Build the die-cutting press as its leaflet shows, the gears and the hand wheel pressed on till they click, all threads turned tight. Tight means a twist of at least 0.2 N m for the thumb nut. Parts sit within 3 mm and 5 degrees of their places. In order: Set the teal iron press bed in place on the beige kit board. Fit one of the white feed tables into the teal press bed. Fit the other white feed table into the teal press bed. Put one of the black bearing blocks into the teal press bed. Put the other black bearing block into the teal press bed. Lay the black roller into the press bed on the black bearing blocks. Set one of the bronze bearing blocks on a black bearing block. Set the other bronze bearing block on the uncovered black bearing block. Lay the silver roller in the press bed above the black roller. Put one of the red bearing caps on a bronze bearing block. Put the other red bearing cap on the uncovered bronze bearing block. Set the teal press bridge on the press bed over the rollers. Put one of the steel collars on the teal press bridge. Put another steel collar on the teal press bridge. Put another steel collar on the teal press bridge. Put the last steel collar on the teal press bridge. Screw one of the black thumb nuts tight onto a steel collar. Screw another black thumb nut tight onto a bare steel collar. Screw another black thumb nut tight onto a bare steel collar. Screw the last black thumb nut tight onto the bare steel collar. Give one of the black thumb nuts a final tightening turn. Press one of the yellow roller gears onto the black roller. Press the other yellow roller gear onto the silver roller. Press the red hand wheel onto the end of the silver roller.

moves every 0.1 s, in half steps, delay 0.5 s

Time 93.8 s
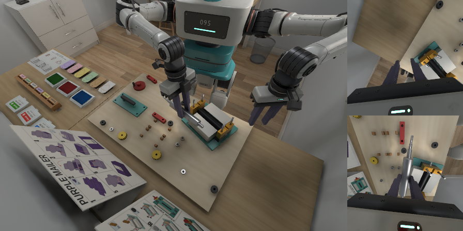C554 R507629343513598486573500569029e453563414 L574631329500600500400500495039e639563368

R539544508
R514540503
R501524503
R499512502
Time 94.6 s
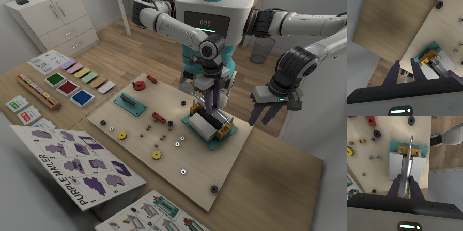C554 R535635348512598484579500561029e470561408 L574631329500600500400500495039e639563368

R499494502
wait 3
R499498502497502496500
R498502503496502495500
R498508503
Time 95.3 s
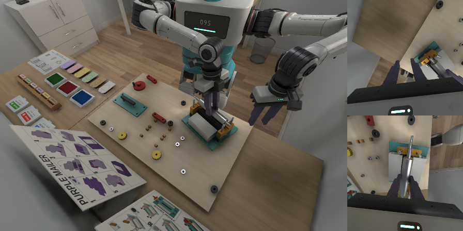C554 R535637349512598484579500561029e469562408 L574631329500600500400500495039e639563368

R499514502498500499500
R501518503
R499518502
R500516500
R499516502
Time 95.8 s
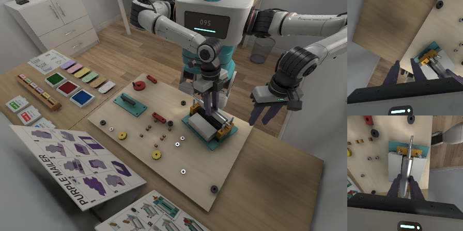C554 R534637349514597482580500560029e467562408 L574631329500600500400500495039e639563368

hold
R499500502
hold
hold
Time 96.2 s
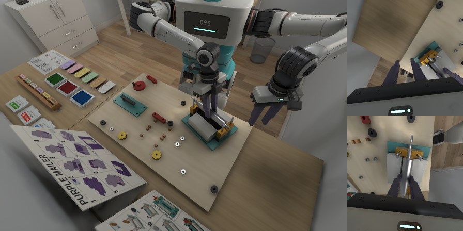C554 R534642349514597482580500561029e467564408 L574631329500600500400500495039e639563368

R500504500498500499513
hold
hold
hold
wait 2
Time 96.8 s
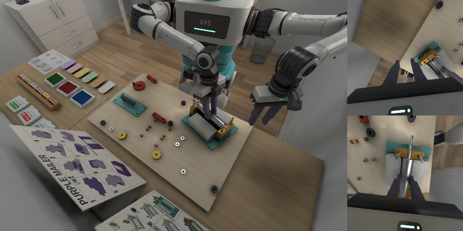C554 R534644349514597482579500561029e467565407 L574631329500600500400500495039e639563368

hold
hold
R500488500
R500466500e504478505
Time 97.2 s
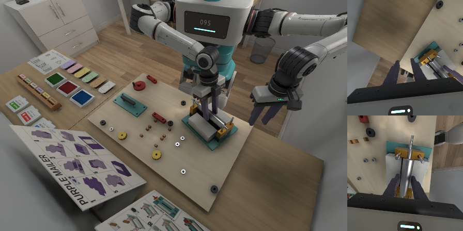C554 R534645349514597482579500561042e467566407 L574631329500600500400500495039e639563368

R495438504 L497486501
R487412515 L495464502e492480502
R466414536502490501540 L470452508500496500500e476466498
R441442564503470502540 L432456519502488501500
R425478582505456503540 L402480528503478502500
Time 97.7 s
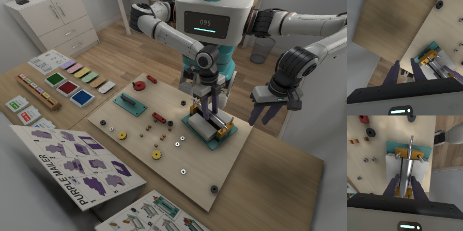C554 R534643349514597481579500561042e467565408 L574631329500600500400500495039e639563368

R418508589507450504540 L387512530505472503500
R419524592507446504540 L381532532506470506500
R420528593506444501519 L380538534506470506500
R419530592507444499500 L380536534504470505500e411494480
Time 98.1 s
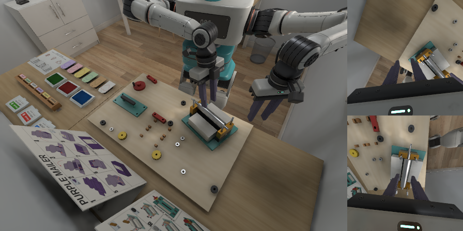C554 R529626355515597482576500566042e462556412 L569623331500600500400500492039e636559368

R419532592505446498500 L380536534504470505500e405496486
R419530592506446497500e427534576 L381536532506470506500e403504489
R419530592505444496500 L381536532506468506500
R418530594505444496500 L381536532506468506500
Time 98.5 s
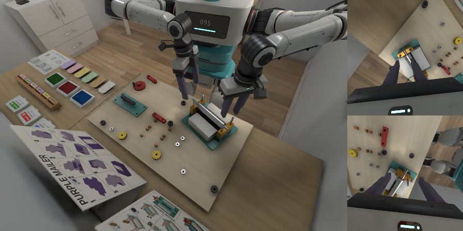C554 R512627374517598492545500589100e442558423 L544626338497600504404498472039e619554362

R418528594504446493500 L380536534507470504500
R420528593505446491500 L384536531507470504500
R420530593503446490500e470534602 L387534530507472504500
R421528588503448490500e479526603 L406528525505476503500
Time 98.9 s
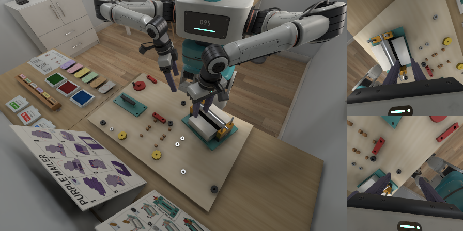C554 R494633394521598502505497600100e424566439 L518634345493600507413498450039e597554358

R425526584503450490500 L433520517503482504500
R438522570503458490500 L461510508501490503500
R456516551501470494500 L485504503
R473510531502484497500
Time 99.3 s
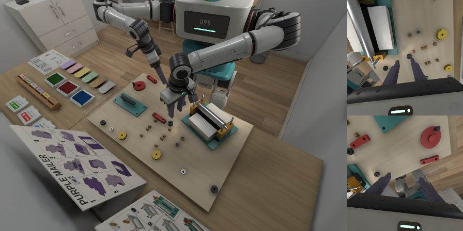C554 R476639415524596513464496593100e412575460 L492642353490599510427500431039e574559359

R489504512503494499500
hold
R500500500
hold
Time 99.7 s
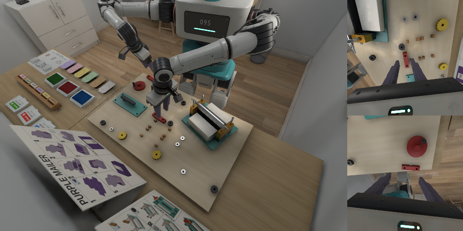C554 R462644432526594522435500576100e410581482 L479646357488599512436501424039e560565363

hold
hold
R498520499 L499520497
R497542498499498502500 L500542496500498500500
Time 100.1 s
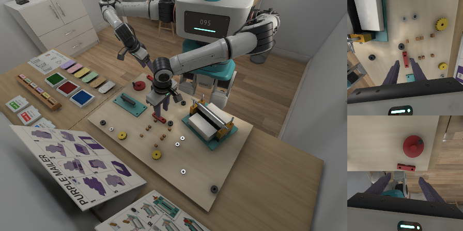C554 R459645434525594524431500573100e410582486 L479646357487599511436500424039e560565364

R497562498 L501562498
R500570500 L503568499
R500556500 L503556499
R498536499 L500536500
R500518500 L498518499
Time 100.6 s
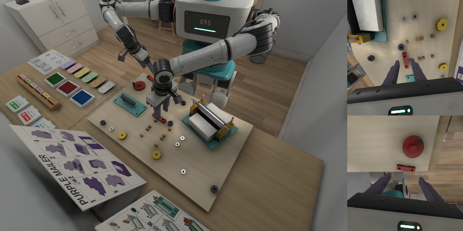C554 R459648434525594524431500573100e410583486 L479649356487599511436500424039e560566363

R500506500
hold
R500498500500500500460 L500498500499500502460
R500498500500500500460
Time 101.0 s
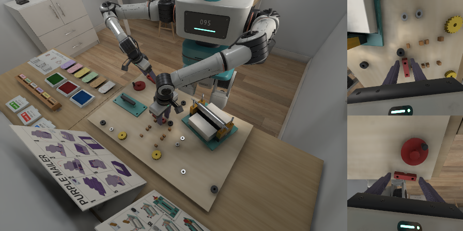C554 R459661434524594524431500572100e410586485 L479661356487599511436501423039e559572362

R500500500500500500460 L500500500500500500500
hold
R500500500500500500460
R500500500500500500490
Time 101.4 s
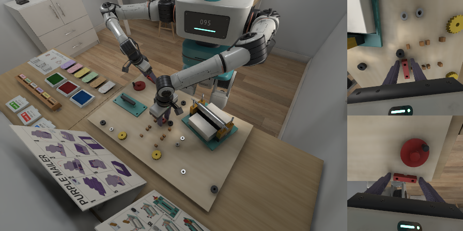C554 R459663434524594524431500572100e410587485 L479663356487598511436500423039e558574362

R500500500500500500490
R500500500500500500490
hold
hold
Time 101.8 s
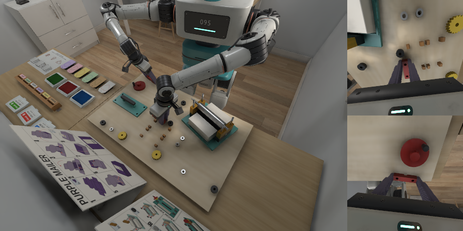C554 R459662434524594524431500572079e410587485 L479663356486598511436500423019e559574362

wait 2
R508484491499506502500 L500476500
R519468479498514503500 L500446500
R542460457497530505500 L503414499
R564460435498546508500 L506392497
R575458420498554508500e507468414 L522386489500504500500
R576458417496558507500 L539396483500512500500e536446502
R578456418494560506500 L552424476497532498500
R578456418494560503500 L560452474495552497500
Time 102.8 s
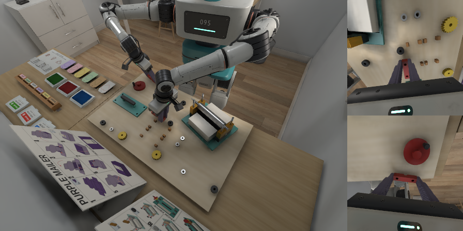C554 R462658431524595521437499578079e409586483 L479655356487598511436500423019e559570362

R577458415495560502500 L567476471496560495500
R577456415496560500500 L570486468496562495500
R576456417495560497500 L572494469497562498500
R576456417494560494500 L573496468497562498500
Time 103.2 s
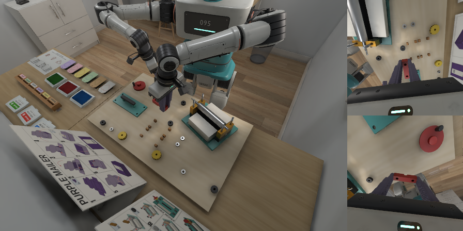C554 R478649413524597509474498597079e411580466 L485631353487599511431499428019e566558363

R576454417494560494500e558456434 L571498467497562496500
R576456417495560493500e564454439 L570496468500564496500
R574458422494556490500 L572496469502564497500
R565462429494550490500 L573496468502562497500
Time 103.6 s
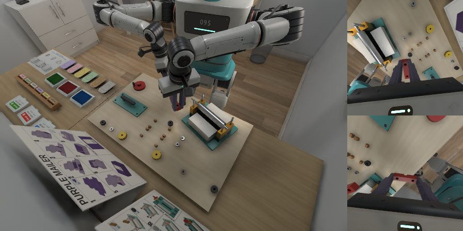C554 R495639395523597495519501598079e418572446 L500626347495599511406499466019e575556361

R549470445493538492500 L573496468502562497500
R532482463497526494500 L570496468504562497500
R516498484497514496500 L567496471505560498500
R505512496 L564496472506556497500
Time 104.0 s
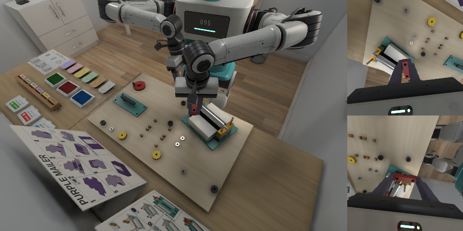C554 R512629377522596482560502580079e432563430 L516625339502599511401500514019e584557358

R498516499 L548496479504544497500
R497512501 L531500485504528497500
L516508493501514498500
L505516498
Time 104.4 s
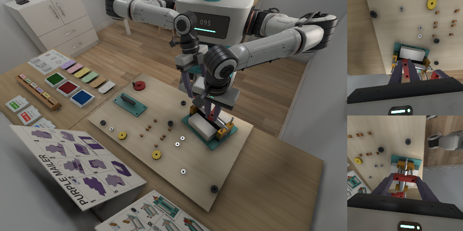C554 R522624366521594473579500562079e443558422 L532624332509599511418501558019e593559356

L500514500
L500510500
hold
L500502500
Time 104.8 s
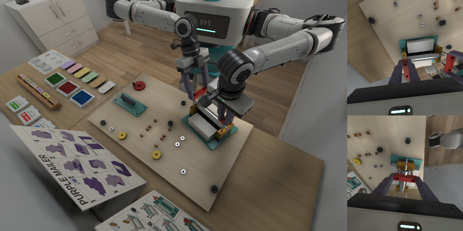C554 R522627366521594473579500561079e443559422 L542624328513598511438500578019e599561355

hold
hold
hold
R498504499 L498502499
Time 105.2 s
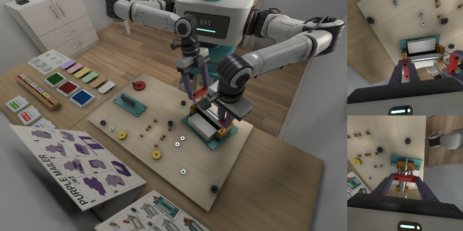C554 R522627366521594473579501561079e443559422 L542627328514599510439500579019e599562355

R499508497501500498500 L498508499
R501512498 L498516499503500499500
R500514500 L500522500e498504499
R500514500 L500524500500500500500
R500514500 L498524499
L500524500
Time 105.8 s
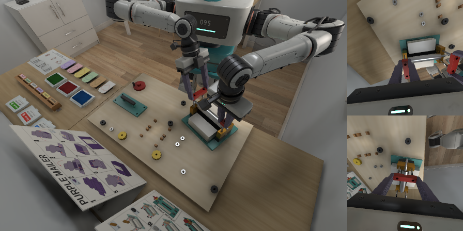C554 R522627366521594473579500561079e443559422 L542627328513599510438500579019e599562355

L500522500
L500512500
hold
hold
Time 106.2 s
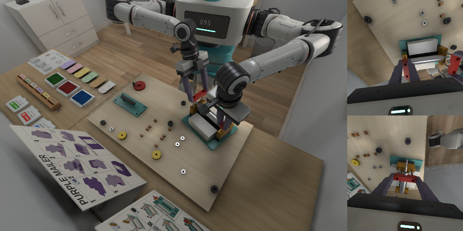C554 R522630365521594473579500561079e442561421 L542632328514598511438500579019e599563355

R500510500 L502508501
R500520500 L504502505
R500524500 L500502504
R500520500 L494500503
R500512500 L491498500
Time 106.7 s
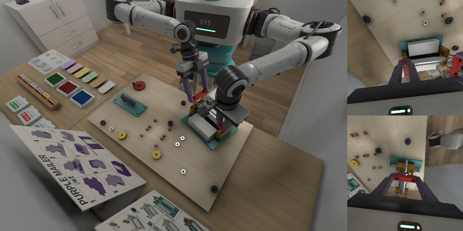C554 R522631366521594473579500561079e442561421 L542634328514598511438500579019e599565354

L491498495
L497498494
L499498493
L503498495
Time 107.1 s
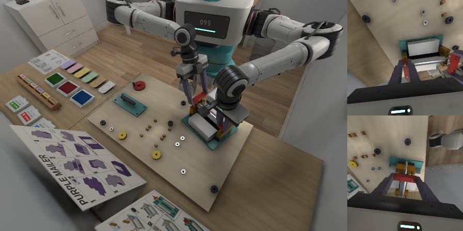C554 R522634365521594473579500561079e442563420 L542635328514598511438500579019e600565354

L503500499
L500504500
L497508501
L497508501
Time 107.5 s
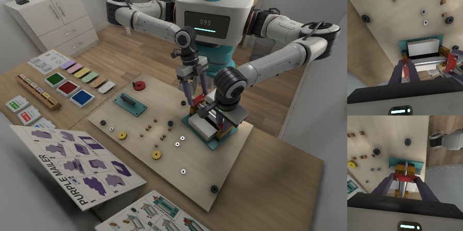C554 R522636365521594473579500561079e442563420 L542635328514598512438500579019e599565354

hold
L498500499
hold
hold
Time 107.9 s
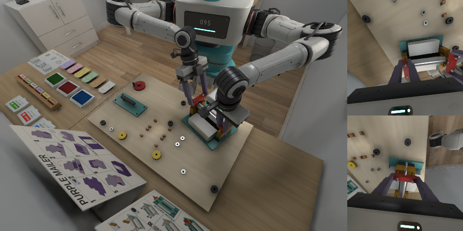C554 R522636366521594473579500561079e442563420 L542635327514598511438500579019e600565354

R500512500 L498510499
R500522500 L498522499
R500526500 L498526499
R500524500 L498522499
R499514502 L498514499
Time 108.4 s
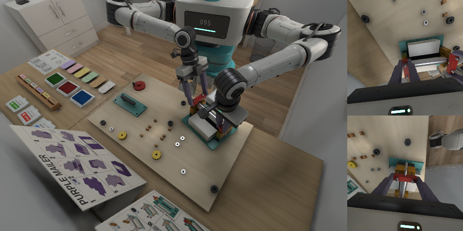C554 R522636366521594473579500561079e442563420 L542636328514598511438500579019e599566354

hold
R500502500
hold
hold
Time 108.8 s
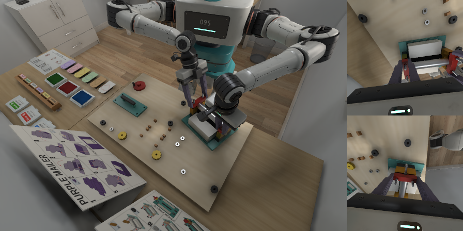C554 R522640365521594473579500561079e442565420 L542640328514598511438500579019e599567354

R500502500502500501515 L498502499500500500515
hold
R500502500500500500500
hold
R500502500
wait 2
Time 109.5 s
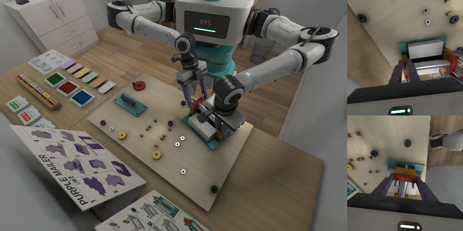C554 R522641366521594473579500561079e442566419 L542641328514598511438500579019e599568353

hold
R500486500 L500488500
R500462500 L500466500
R490434501e495464518 L508438498
R472410505 L524414495
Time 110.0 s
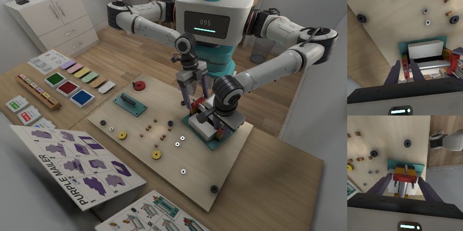C554 R522641366521594473579500561094e442566419 L541641328514598511438500579034e599568353

R440420512502498501460 L551428487
R406458521504492505460 L583476478
R385500525506490506460 L600522473e576508511
R378528526506490506460 L600546473
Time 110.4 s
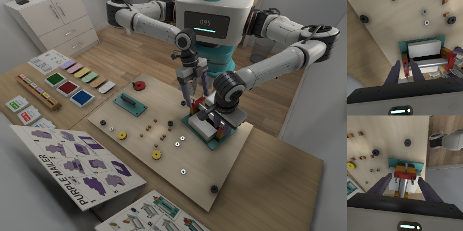C554 R522636366521594473579500561094e442564420 L542636327514598511438500579034e599567354

R377540527505488507478 L580544480
R378540526505488507500 L556534486
R380540527506490506500e456530567 L533522491
R378542526506490506500e464528565
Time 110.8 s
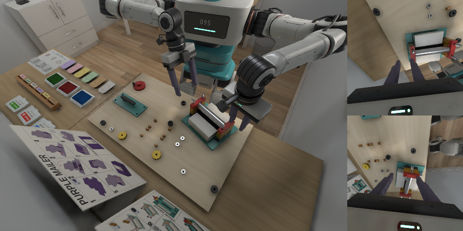C554 R506622369520595475577500564073e434559429 L556626324514598511438500579034e608562356

R378540526506488506500e470528561
R378540526506488506500e477528554
R382538526505490507500e483524548 L500498500
R388538524505490507500e487516543
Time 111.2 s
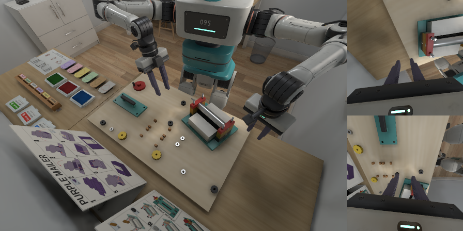C554 R479630375518596480571501570040e420567445 L571634319514598511438500579034e621566358

R403532521504492505500
R430520514503494504500
R459512507503496504500
R485506503
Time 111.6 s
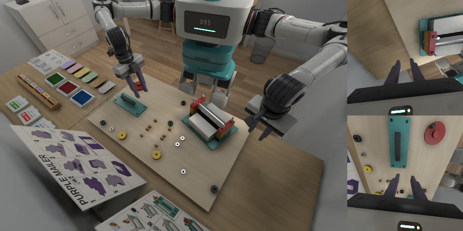C554 R452639381517598486565500576040e413574459 L572635319514598511438500579034e622567358

R497502501
hold
hold
hold
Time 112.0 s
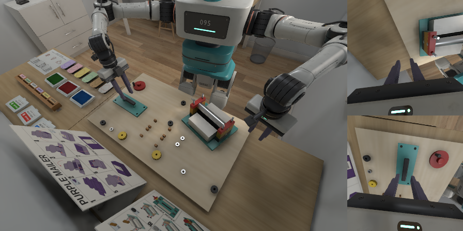C554 R433645385515598489560500580040e411577466 L572635319514598511438500579034e622567358

R502514501
R501528503
R498540503
R499544502
R500538500
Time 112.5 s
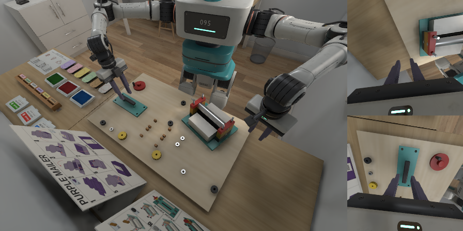C554 R432646385514598490560500580040e411577466 L572635319514598511438500579034e622567358

R500526500
R500512500
hold
hold
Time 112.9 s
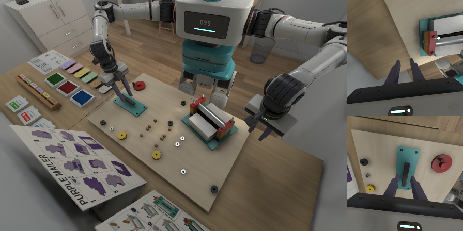C554 R432652386514599490560500580040e411579467 L572635319514598511438500579034e622567358

R500500500500500500460
hold
hold
hold
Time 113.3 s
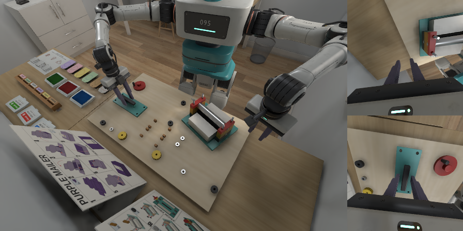C554 R432657386514598490560500580040e411581466 L572635319514598511438500579034e622567358

hold
hold
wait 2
R503474499
R512448495
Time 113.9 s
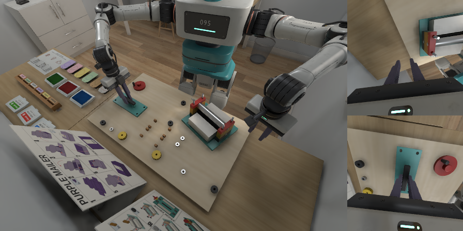C554 R432657386514598490560500580019e411581466 L572635319514598511438500579034e622567358

R539434483497502501500
R569432475497506501500
R586440470500508500500e516466451
R592452467500506500500e521466443
R594458468500506500500e524472440
R594456468498508499500e530470439
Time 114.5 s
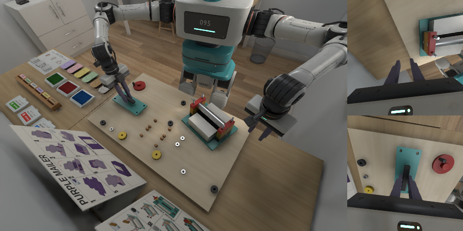C554 R433652386514599490560500580019e411580466 L572635319514598511438500579034e622567358

R594456468499508497500e534470439
R595456466499506497500e542466437
R595458466500506500500e547468437
R594458468500508500500e554468436
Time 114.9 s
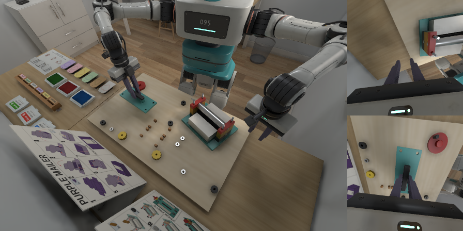C554 R450640379513599489564500577019e414573456 L572635319514598511438500579034e622567358

R594456468498508499500
R595456466498506499500
R592458467498506499500
R592456467498508499500
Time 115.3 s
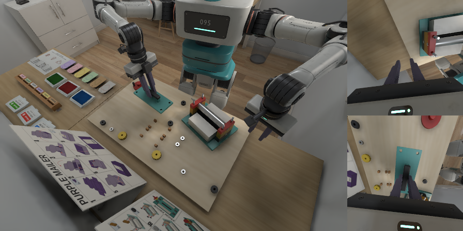C554 R471631372513599489568500573019e422567442 L572635319514598511438500579034e622567358

R594456468498508499500
R594458468498506499500
R594458468498506499500
R592462467498508499500
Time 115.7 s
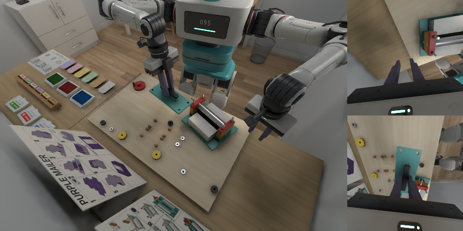C554 R492622364512599488572500569019e435560428 L572635319514598511438500579034e622567358

R589488467497506501500
R580520472498504499500
R549540482
R517544494
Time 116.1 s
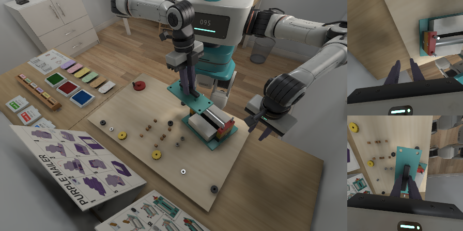C554 R513613357511599487576500565019e452554418 L572635319514598511438500579034e622567358

R501536498
R497524501500500500500
R497512501
R499506502
